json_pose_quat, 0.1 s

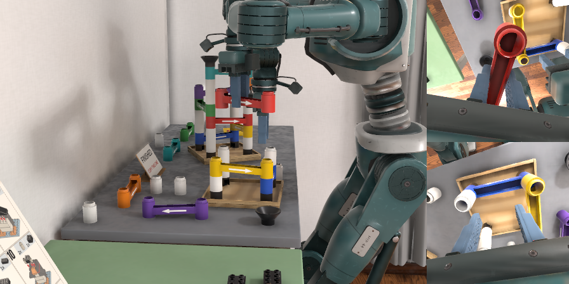R 271 32 167, 1 0 -100, 6 100 0, 52. L 322 164 279, -1 0 -100, -48 -88 0, 23. Base. Camera 222 1526 486, 12 -97 -22, -99 -12 -1
{"right": {"position": [0.271, 0.032, 0.167], "rotation": [0.003, 0.028, 1.000, 0.002], "gripper": 0.052}, "left": {"position": [0.322, 0.164, 0.279], "rotation": [0.001, -0.968, 0.250, 0.006], "gripper": 0.023}, "base": [0.000, 0.000, 0.000]}

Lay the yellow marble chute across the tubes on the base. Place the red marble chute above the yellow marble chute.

{"right": {"position": [0.233, -0.005, 0.181], "rotation": [0.000, 0.029, 1.000, 0.000]}, "left": {"position": [0.341, 0.121, 0.255], "rotation": [-0.001, -0.922, 0.388, -0.001], "gripper": 0.000}}
